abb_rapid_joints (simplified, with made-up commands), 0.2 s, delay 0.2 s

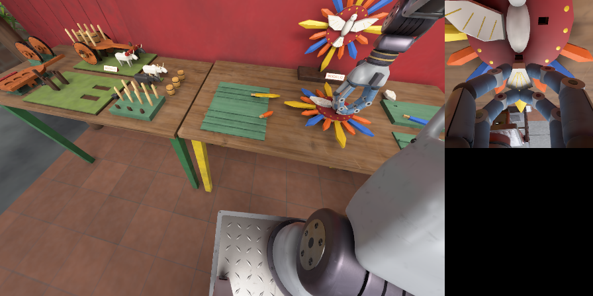R joints 22 26 102 -3 62 77, 768 -201 938, -16 2 -99, -14 -99 0, 16, tips 19 -15 147, 18 17 147, -18 6 143, -18 -5 143. Torso joints 339. Base. Camera 306 197 1299, 56 6 -83, 10 -100 0
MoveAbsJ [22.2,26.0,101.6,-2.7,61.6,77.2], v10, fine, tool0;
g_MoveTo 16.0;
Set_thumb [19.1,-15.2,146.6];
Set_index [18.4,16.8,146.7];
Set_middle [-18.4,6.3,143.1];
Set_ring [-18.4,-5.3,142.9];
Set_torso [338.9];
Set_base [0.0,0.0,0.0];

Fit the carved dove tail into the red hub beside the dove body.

MoveAbsJ [22.1,28.4,99.9,-2.9,63.0,77.1], v50, fine, tool0;
g_MoveTo 0.6;
Set_thumb [18.5,-1.7,141.2];
Set_index [19.4,-3.3,138.5];
Set_middle [-18.4,-2.0,139.0];
Set_ring [-18.4,3.1,138.8];
